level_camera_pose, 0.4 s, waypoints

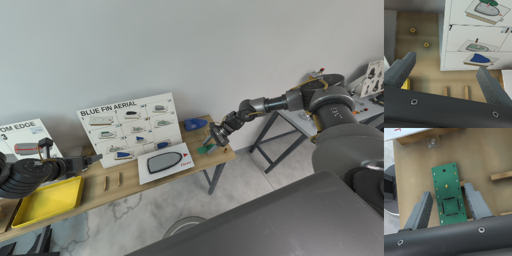R 86 605 393, -58 79 -21, -34 0 94, 52. L -440 482 259, -8 74 66, 99 0 12, 97. Base. Camera 628, 0 75 66, 100 0 0
R521651348442579479466500594052 L390620315492574566599500512097 B500500500

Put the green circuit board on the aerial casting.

R521650348442579479466500594037
